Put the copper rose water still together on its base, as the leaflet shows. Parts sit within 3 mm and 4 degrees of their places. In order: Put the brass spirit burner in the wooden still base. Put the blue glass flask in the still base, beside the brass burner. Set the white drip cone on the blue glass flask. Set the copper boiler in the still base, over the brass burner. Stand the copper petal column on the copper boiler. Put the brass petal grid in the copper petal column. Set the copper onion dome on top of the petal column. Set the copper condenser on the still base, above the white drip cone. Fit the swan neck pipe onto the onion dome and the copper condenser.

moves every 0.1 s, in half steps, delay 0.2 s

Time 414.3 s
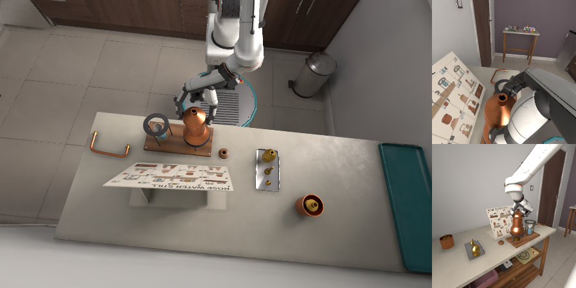C569 R489675339486586450403499526088t521511677i534621678m509619678r486561580l469560572e525566452

Rt500495500i500506500m500506500r500499502l500499502
Rt500494500i500506500m500507500r500500505
Rt500496500r500498505l501497507
Rr500495506l501499504
Rr500497506l501498507
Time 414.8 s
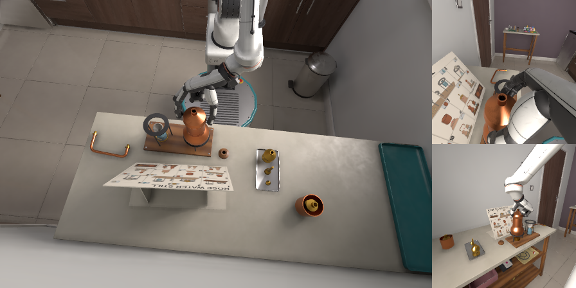C569 R489675339486586450403499526099t521506677i534627678m509626678r486559585l469557577e525566452

Rr500498505l501499506
Rl501498504
Rr500500503l501500502
hold
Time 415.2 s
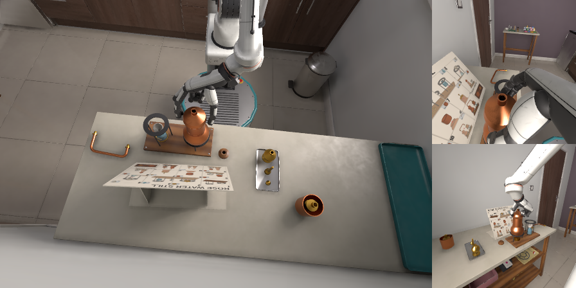C569 R489675339486586450403499526100t521505677i534627678m509627678r486556592l470555584e525566452

Rr500501502l500500501
hold
R500500500
R502500499
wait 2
